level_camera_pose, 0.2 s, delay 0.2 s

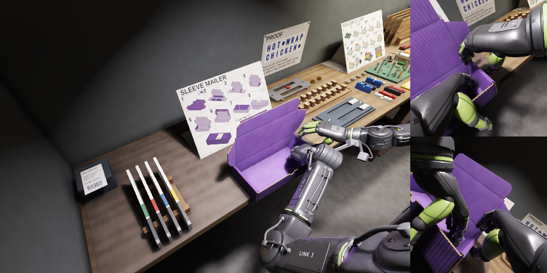R 360 617 594, -49 82 31, -69 -58 44, 46, tips 13 16 124, 21 77 125, 4 77 125, -13 78 122, -27 80 109. L 353 663 517, 28 96 8, 27 0 -96, 90, tips 15 5 124, 19 -99 125, 4 -99 125, -12 -99 122, -28 -99 105. Base. Camera 1495, -5 69 73, 100 7 0
R590654399451582531431442544046t500500500i500500500m500500500r500500500l500500500 L588666379528596508527500404090t500500500i500500500m500500500r500500500l500500500 B500500500

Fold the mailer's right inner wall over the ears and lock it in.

R589654398451581531432442544045t504501500l500501500 L593666382528596508526500404089t500500501i501503500m499500501
